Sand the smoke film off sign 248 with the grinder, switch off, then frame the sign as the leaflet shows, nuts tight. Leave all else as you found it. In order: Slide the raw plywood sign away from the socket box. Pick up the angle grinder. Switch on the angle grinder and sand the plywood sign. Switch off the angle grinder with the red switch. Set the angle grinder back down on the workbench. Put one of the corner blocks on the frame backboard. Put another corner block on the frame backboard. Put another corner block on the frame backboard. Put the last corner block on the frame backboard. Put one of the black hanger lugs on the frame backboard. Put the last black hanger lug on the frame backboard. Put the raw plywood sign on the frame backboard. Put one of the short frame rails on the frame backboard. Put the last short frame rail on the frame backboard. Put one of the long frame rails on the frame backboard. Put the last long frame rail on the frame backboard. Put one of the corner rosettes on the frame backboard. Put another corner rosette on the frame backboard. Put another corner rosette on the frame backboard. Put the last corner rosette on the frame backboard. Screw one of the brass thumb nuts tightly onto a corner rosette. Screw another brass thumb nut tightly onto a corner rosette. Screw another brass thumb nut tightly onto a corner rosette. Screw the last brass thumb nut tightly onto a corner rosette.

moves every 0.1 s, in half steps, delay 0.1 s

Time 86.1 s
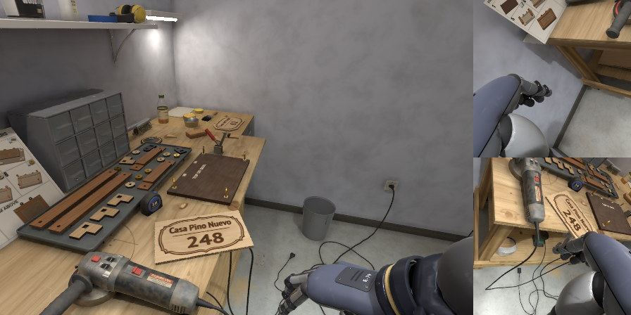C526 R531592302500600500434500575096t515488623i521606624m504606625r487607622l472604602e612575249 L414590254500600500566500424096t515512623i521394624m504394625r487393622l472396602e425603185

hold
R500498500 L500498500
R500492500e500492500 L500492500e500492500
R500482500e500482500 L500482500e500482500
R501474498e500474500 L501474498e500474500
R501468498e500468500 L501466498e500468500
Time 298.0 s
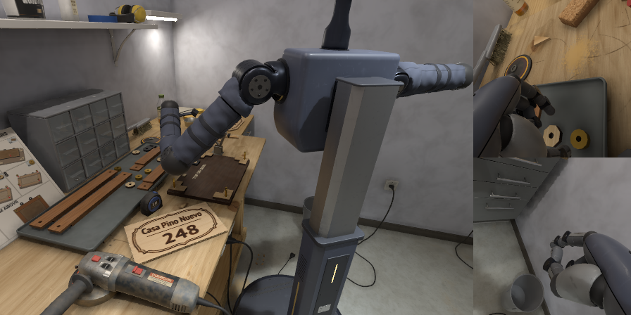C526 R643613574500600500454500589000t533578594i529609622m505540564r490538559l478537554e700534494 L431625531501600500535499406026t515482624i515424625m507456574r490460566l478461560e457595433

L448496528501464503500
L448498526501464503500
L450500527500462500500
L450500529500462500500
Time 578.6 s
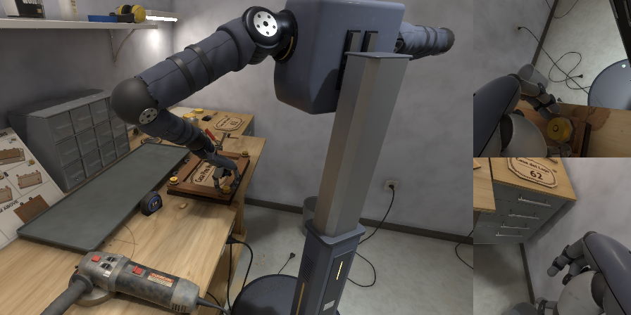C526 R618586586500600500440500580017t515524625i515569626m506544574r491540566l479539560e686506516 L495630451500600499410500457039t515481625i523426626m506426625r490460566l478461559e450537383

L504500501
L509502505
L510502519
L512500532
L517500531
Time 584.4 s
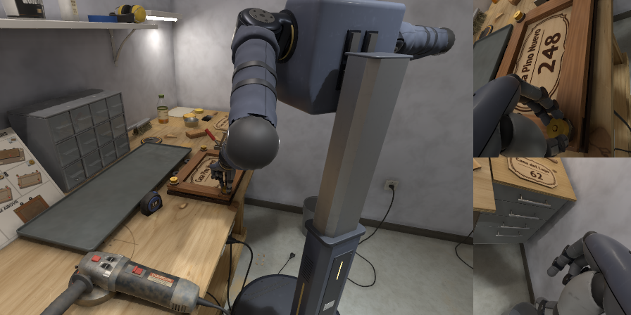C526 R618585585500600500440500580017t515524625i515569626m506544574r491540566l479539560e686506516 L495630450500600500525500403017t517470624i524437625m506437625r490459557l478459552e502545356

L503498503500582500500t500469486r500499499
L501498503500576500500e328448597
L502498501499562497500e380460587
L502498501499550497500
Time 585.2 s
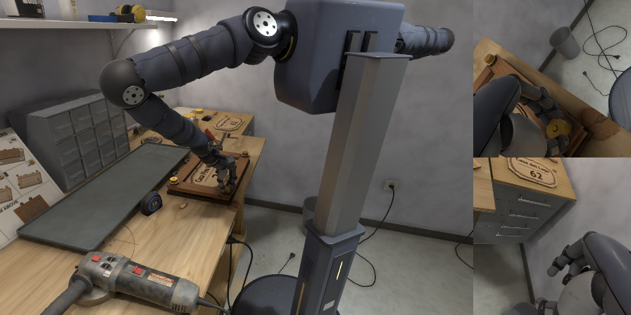C526 R618585586500600500440500580017t515524625i515569626m506544574r491540566l479539560e686506515 L495630451499600500435499424017t517470624i524438625m505437625r490457556l478458551e444528387

L500498500500540500500t499471488i497514495m500512495
L500498500498540499500t499469487i497515494m500513494
L500498500498540499500
L500498500500556500500t498469487
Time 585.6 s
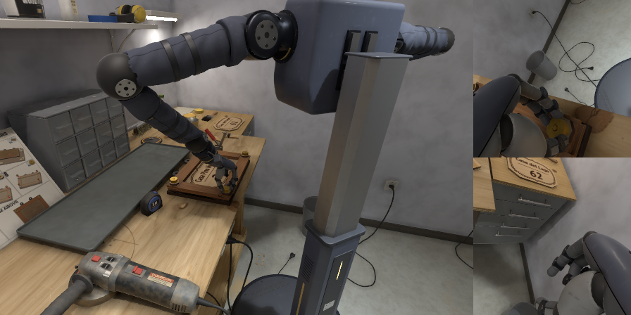C526 R618586586500600500440500580017t515524625i515569626m506544574r491540566l479539560e686506515 L495630451500600499415499447017t517469624i524437625m505437625r490457556l478458551e439527394

L500498500501580498500t498470487
L502498501501598498500
L502498501500604500500
L503498499498604499500
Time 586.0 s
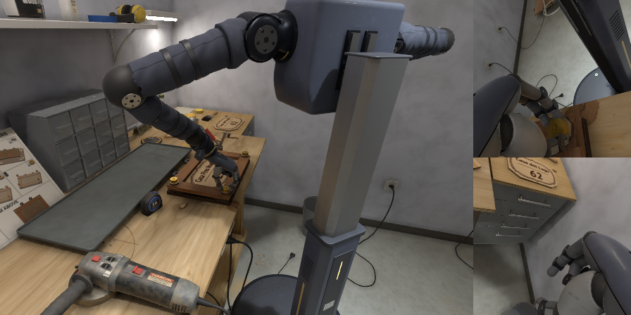C526 R618585586500600500440500580017t515524625i515569626m506544574r491540566l479539560e686506515 L495630451500600500400500501017t517469624i523437625m504437625r490457556l478458551e440535400

L501498498498604499500t495470487i498516494
L502498501500604500500
L501498503499604502500t491471487
L503498503499604502500i498511496m502514494
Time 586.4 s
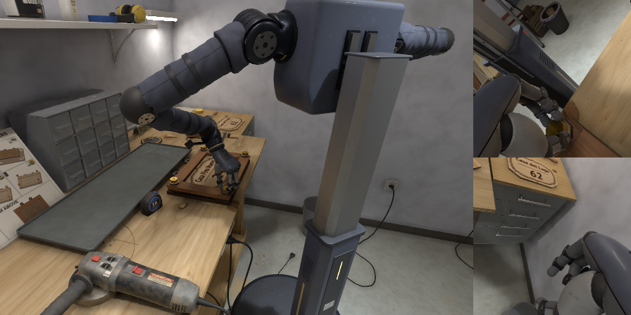C526 R618585586500600500440500580017t515524625i515569626m506544574r491540566l479539560e686506516 L495630450501600500430501572013t522467624i523440624m504437625r490457556l478458551e442548412

L505498504500604500500t487473487m502515493
L507498505500580500500t499475489i499507498m500516493
L509500503502538501500t501481492
Lt501482492i499508497m498512495
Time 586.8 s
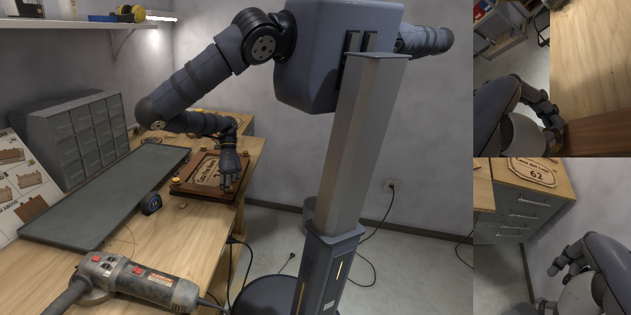C526 R618585586500600500440500580017t515524625i515569626m506544574r491540566l479539560e686506516 L494630450500600499495501600000t518456620i522446622m507441623r490457556l478458551e446556424

Lt500483492i498511496m499513495
Lt500485493
L507502505500498500500t499489495i499509497m500509496r500500501
L508500507500496500500t498504501i500498500m501498499r500501502l500501501
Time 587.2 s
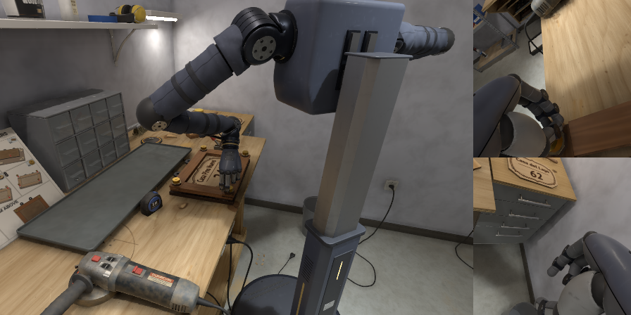C526 R618585585500600500440500580017t515524625i515569626m506544574r491540566l479539560e686506516 L494630450500600499500501600000t519452620i523444624m505443624r490457556l478458551e446556425

L508500507502478501500t497521504i501487501m501487501r500502506l500501504
L506502506502450501500t496528504i501487501m501484501r500502509l501502505
L505502504502430501500t495530505i500486501m500485502
L504502501502424501500t495524502m500493501l500500502
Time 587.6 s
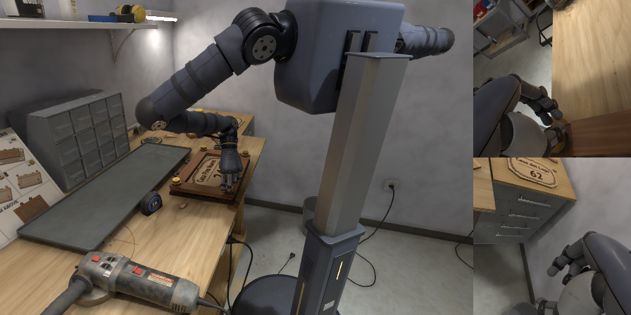C526 R618585586500600500440500580017t515524625i515569626m506544574r491540566l479539560e686506516 L495630450500600499482501598016t519464622i524434625m506433624r490460561l478460555e445555423

L498502499502424501500t498507500i500496500r500500502l500500502
L498502499502424501500t500499500
L498500499502442501500m500501500l500500502
L498500499500472500500t501497500
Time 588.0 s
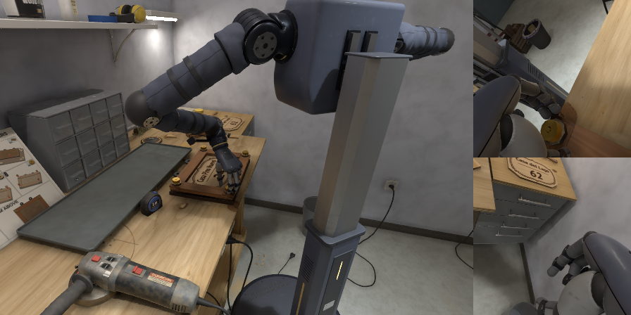C526 R618586586500600500440500580017t515524625i515569626m506544574r491540566l479539560e686506515 L495630451500600499431500572042t514484624i524427625m506425625r490460566l478460557e443549413

Ll500500501
Lt500499500
Ll501501501
Lt500492500i500508500m500508500
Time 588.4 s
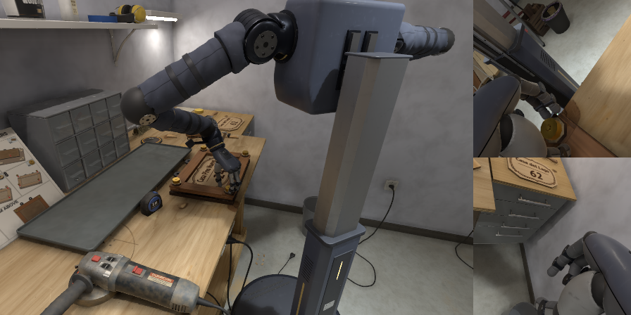C526 R618586586500600500440500580017t515524625i515569626m506544574r491540566l479539560e686506515 L495630451500600499423501563039t515481624i524427625m506426625r490460566l478460559e442547410

L501502498t500488500i500511500m500512500
Lt500488500i500512500m500499500
Lt500492500i500505500m500500499
Lt501497498i499500499m500505497r500500499l500500499
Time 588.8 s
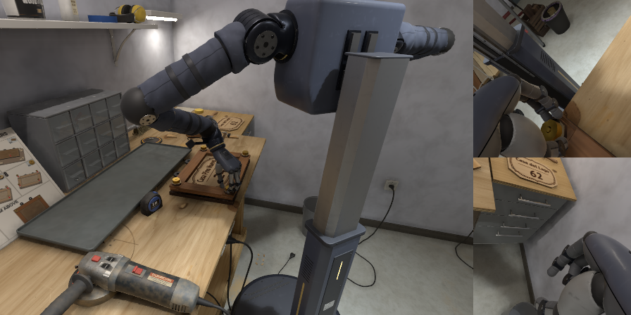C526 R618585585500600500440500580017t515524625i515569626m506544574r491540566l479539560e686506516 L495630450500600499423501564021t515470624i524437625m506430626r490460566l479461560e442547410

Lt501488495i499504498m500513496r500500497l500500498
L500500500t503478490i498509496m499518494l500500497
Lt502479490i498510496m499518493r500500497
L499500502500516500500t502480491i499509497m499520493r500500497l501499497
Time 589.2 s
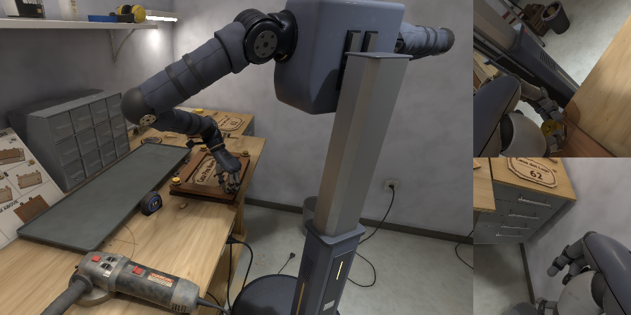C526 R618585586500600500440500580017t515524625i515569626m506544574r491540566l479539560e686506516 L495630450500600499423501564009t517461621i523443623m506431625r490460564l479461557e442547410

L501500503500548500500t500482492i499506498r500500497e503518535
L501500503500568500500i500503500m499521492r500500497l501499498
L501500503500574500500t498482493i499505499r500500497l500500498
L500500500500576500500t497482492l500500498
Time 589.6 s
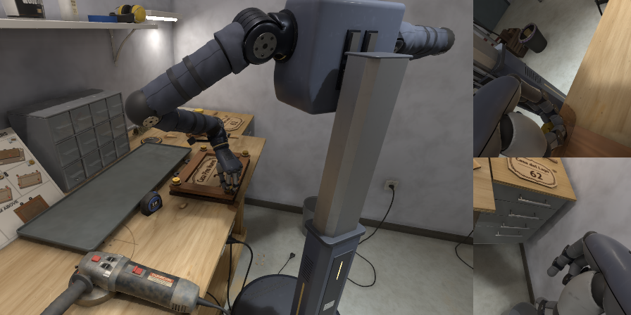C526 R618585586500600500440500580017t515524625i515569626m506544574r491540566l479539560e686506516 L495630450500600500446500584003t519459620i522447622m506434625r491460561l479460555e443551416

L500502500500578500500t499481492i499507498m500518493r500499497l500500498
L503502503500560500500t499481491i499509497m500516494l500499498
L505500504500528500500
Li498511495m500513495r499499499
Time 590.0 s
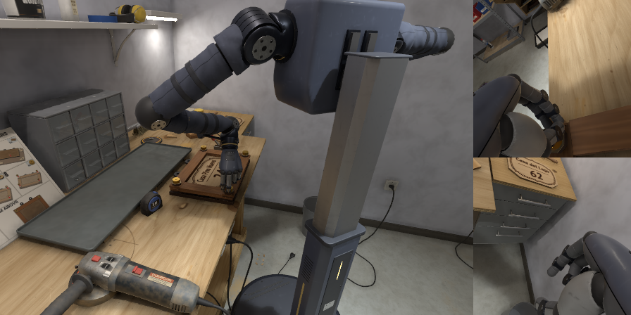C526 R618585585500600500440500580017t515524625i515569626m506544574r491540566l479539560e686506516 L495630450500600500496500600000t520454619i523445624m506442623r491459557l479460552e446556425

Lt498486494i498511496l500499499
Lt497489496i499510497m499510497r499499499
Lt497493497i499507497m499507497r500499500l500499500
L504502506501498498500t496506501i500498499m500498499r500500503l501501503
L504502506501480498500t495522504i501486501m500487501r500501508l501502506
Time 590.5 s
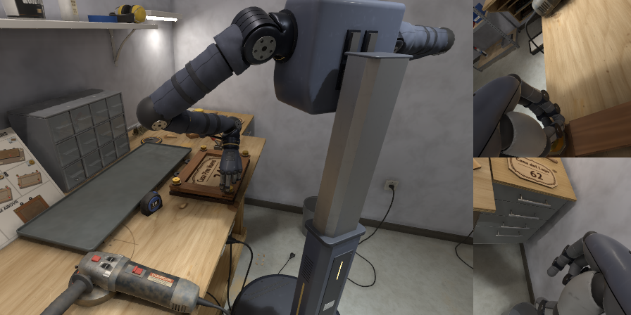C526 R618585585500600500440500580017t515524625i515569626m506544574r491540566l479539560e686506516 L495630450499600499499501600000t520453620i524444625m506443624r490458556l478458551e446556425

L504502506500450500500t495527504i501484501m500483501l501502507
L504500506502430501500t493532505i500486501m500485501
L504500506502426501500t492529503m500493500r500500502l500501503
L500500500500426500500t497510500m500499500r500500502
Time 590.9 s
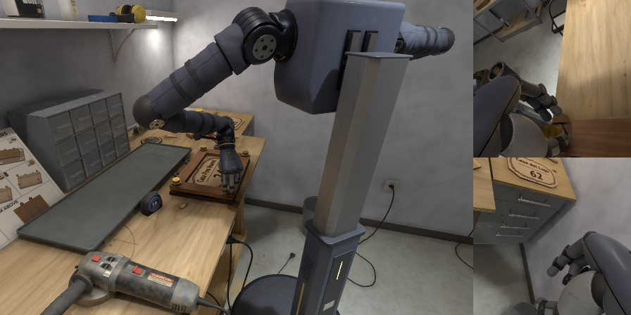C526 R618585586500600500440500580017t515524625i515569626m506544574r491540566l479539560e686506516 L495630451500600500467500594032t517475624i524429625m506427625r490459564l479460558e444554421

L499500497500424500500t500499500
L499500497500442500500t502494500
L499500497500472500500
Lt501497500
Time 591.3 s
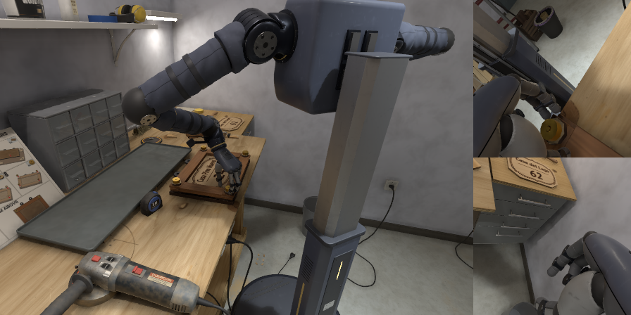C526 R618585585500600500440500580017t515524625i515569626m506544574r491540566l479539560e686506516 L495630451500600499423500564041t515482624i524426625m506426625r490460566l479461559e442547411

hold
hold
L500500500t500492500i500508500m500508500
Lt500489500i500512500m500511500
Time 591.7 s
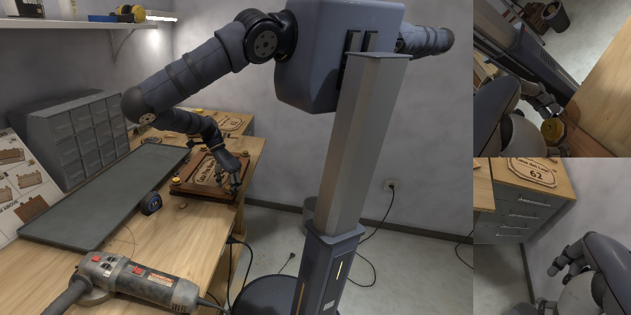C526 R618586586500600500440500580017t515524625i515569626m506544574r491540566l479539560e686506516 L495630451500600499422500563039t515480624i524426625m506426625r490460566l479461559e442547411

Lt500489500i500512500m500508500
L497500501t500490500i500506500m500498500
Lt500497500i500506500
Lt500497500m500497499
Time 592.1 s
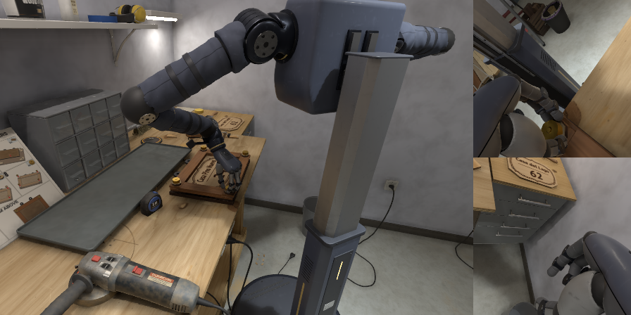C526 R618585586500600500440500580017t515524625i515569626m506544574r491540566l479539560e686506516 L496630450500600499422500563018t515467624i524439626m506429626r490460566l479461559e442547411

Lt500498499i500502499m500505499
Lt501488496i499505497m500510497r500500498l500500499
Lt502478491i498510495m499516495r500500497l501500497
Lt503473487i497513494m499518493
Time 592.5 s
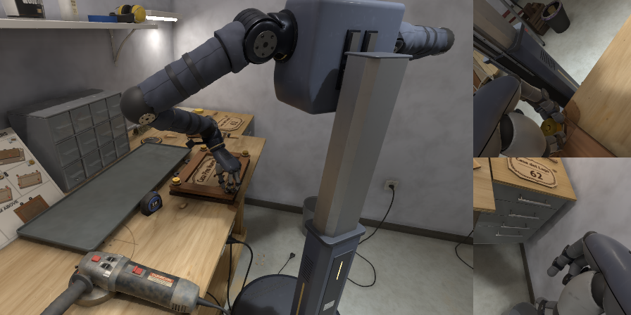C526 R618585586500600500440500580017t515524625i515569626m506544574r491540566l479539560e686506516 L495630451500600499422500563013t516464623i524442625m507429626r490460565l479461559e442547411

Lt502478490i498508497m499516494r500500497l501499497
L501498503i499505498m499518493r500500497l501500497
Lt502479490
Lt502478490i499505498m500519493r500500497l500500498
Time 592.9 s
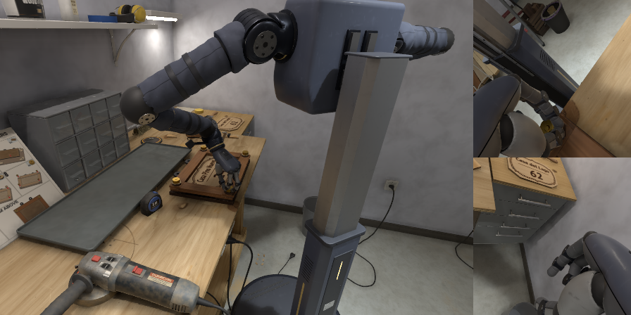C526 R618585586500600500440500580017t515524625i515569626m506544574r491540566l479539560e686506516 L495630450500600499423500563005t516460622i522450621m506430625r490460561l479461555e442547411

Ll500500498
L501498503501518498500
L501500503501548498500t501477489i499506498m499520493r500499498l500499498
L501500503500568500500
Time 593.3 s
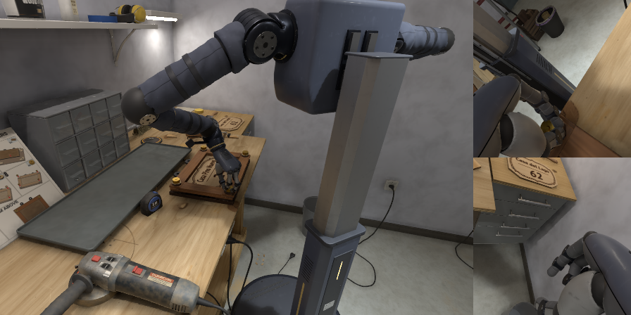C526 R618585586500600500440500580017t515524625i515569626m506544574r491540566l479539560e686506516 L495630451500600500430501571004t517460622i521450622m507431625r490460559l479461553e442547412

L501498503500574500500
L502498501500576500500t498479490i500505498m499519492r500499499l500499499
L506500502500576500500t501478489m499515494
L508498503500560500500t500481491i499507497m499511495
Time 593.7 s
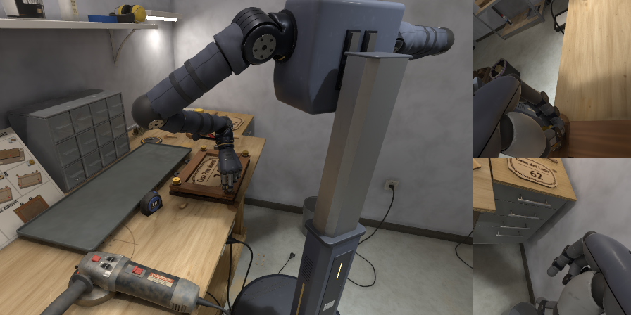C526 R618585586500600500440500580017t515524625i515569626m506544574r491540566l479539560e686506516 L494630450500600500479500598000t518456621i522449623m507439624r490459557l479459551e445554421

L508498503500528500500t500483493m499509497r499499499l500499500
L506500502500508500500t499486494i498507497m499507497
Lt498489496i499507498m499506498
Lt498492497i499506499m500505499r500499499
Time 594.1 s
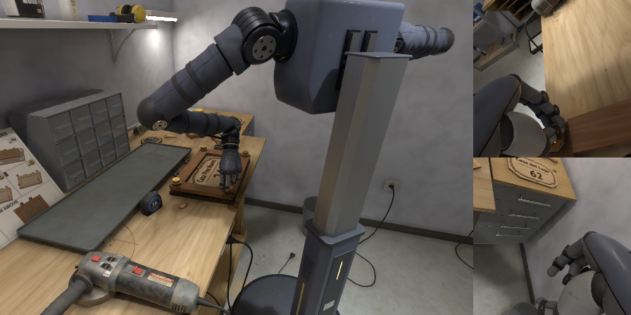C526 R618585586500600500440500580017t515524625i515569626m506544574r491540566l479539560e686506516 L494630451500600500499500600000t519455622i523446624m506440624r490458556l478458551e446556425

L506498502t497495498i500505499m500504499
L502494501t497497499i500504499m500503499
L499486502t497499500i500503499m500502499
L501478503t497500500i499502499r500500501
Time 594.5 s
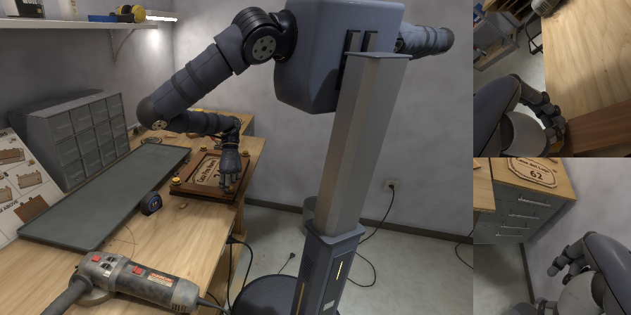C526 R618585586500600500440500580017t515524625i515569626m506544574r491540566l479539560e686506516 L494629451500600500499500600000t518457623i524447625m506440624r490457556l478458551e445556425

L502472501t498501501i499501500m500500501r500501502l501501502
L500470500t498507502i500495501m500501502r500502507l501502506
L498476499
hold
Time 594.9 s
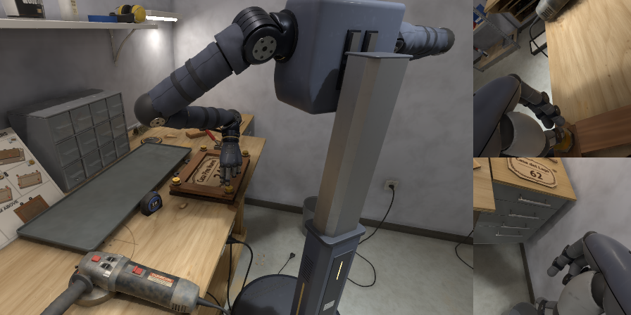C526 R618586586500600500440500580017t515524625i515569626m506544574r491540566l479539560e686506516 L494623451500600500499500600003t515461624i523445625m506441625r490459560l479460555e444554425

Lt500502500i500499500r500500502l500500502
Lr500500502l500500502
Lr500500502
Lr500500502
Lt500504500i500496500m500497500l500501501
Lt500512500i500488500m500488500r500501501
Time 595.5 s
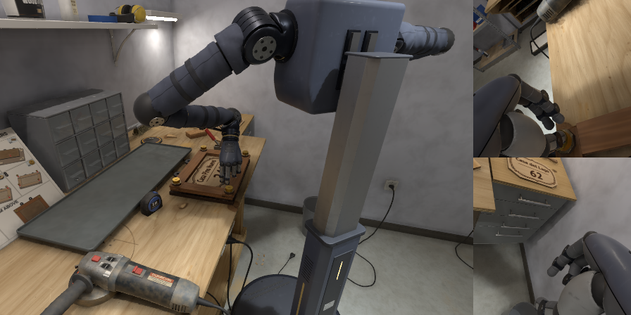C526 R618586586500600500440500580017t515524625i515569626m506544574r491540566l479539560e686506516 L494623451500600500499500600007t515464624i523442626m506442626r490459565l478460559e444554425

Lt500520500i500484500m500483500r500501501
Lt500523500i500478500m500478500
hold
hold
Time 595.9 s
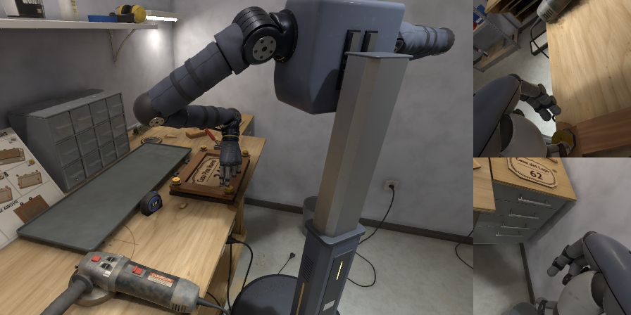C526 R618586586500600500440500580017t515524625i515569626m506544574r491540566l479539560e686506516 L494623451500600500499500600042t515482625i523426626m506425626r490460566l478461559e444554425

hold
hold
hold
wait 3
L497484497
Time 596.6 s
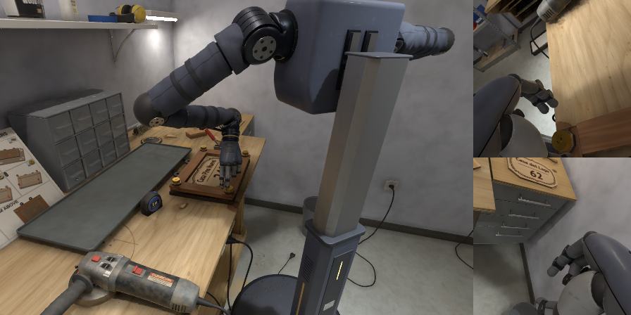C526 R618586586500600500440500580017t515524625i515569626m506544574r491540566l479539560e686506516 L494623451500600500499500600060t515491624i523416625m506416626r490460566l478461559e444554425

L491466495
L486448493
L480436491
L478432490e472450495
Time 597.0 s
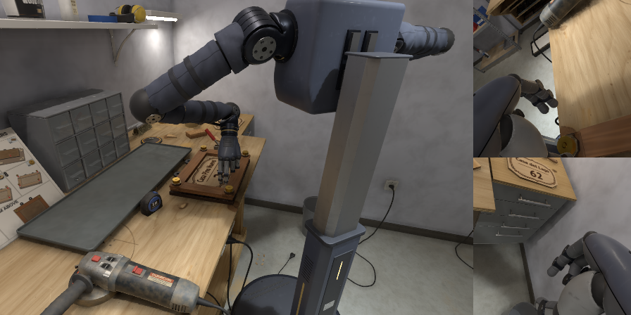C526 R618586586500600500440500580017t515524625i515569626m506544574r491540566l479539560e686506516 L492614450500600500499500600060t515491624i523416625m506416626r490460566l478461559e440548422

L480432491e472448496
L486444493e481460493
L489462494
L494482498
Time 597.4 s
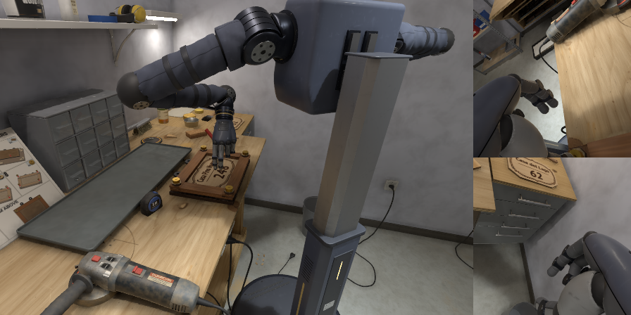C526 R618585586500600500440500580017t515524625i515569626m506544574r491540566l479539560e686506515 L488601448500600500499500600060t515491624i523416625m506416626r490460566l478461559e436540421

L498494499
hold
hold
hold
